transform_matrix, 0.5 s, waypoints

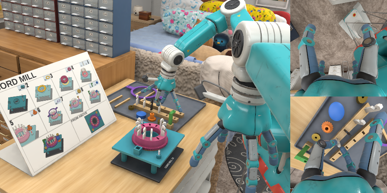R 325 -534 800, 13 -10 -99, -63 -78 -1, 14, tips 0 -14 123, 92 0 112, 0 14 124, -95 0 110. L 304 160 1045, 0 0 -100, 0 -100 0, 126, tips 0 73 123, 73 0 123, 0 -73 123, -73 0 123. Base. Camera 520 581 1380, -10 -89 -44, -99 9 5
right matrix: 0.767 -0.627 0.133 0.325 -0.619 -0.779 -0.101 -0.534 0.167 -0.005 -0.986 0.800; gripper: 0.014; thumb: 0.000 -0.014 0.123; index: 0.092 0.000 0.112; middle: 0.000 0.014 0.124; ring: -0.095 0.000 0.110
left matrix: 1.000 0.000 -0.001 0.304 0.000 -1.000 0.000 0.160 -0.001 0.000 -1.000 1.045; gripper: 0.126; thumb: 0.000 0.073 0.123; index: 0.073 0.000 0.123; middle: 0.000 -0.073 0.123; ring: -0.073 0.000 0.123
base: 0.000 0.000 0.000

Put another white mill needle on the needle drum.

right matrix: 0.769 -0.626 0.129 0.325 -0.617 -0.780 -0.108 -0.534 0.168 0.003 -0.986 0.804; gripper: 0.000; thumb: 0.000 -0.003 0.119; index: 0.093 0.000 0.111; middle: 0.000 -0.002 0.117; ring: -0.094 0.000 0.111
left matrix: 1.000 0.000 0.000 0.303 0.000 -1.000 0.000 0.160 0.000 0.000 -1.000 1.045
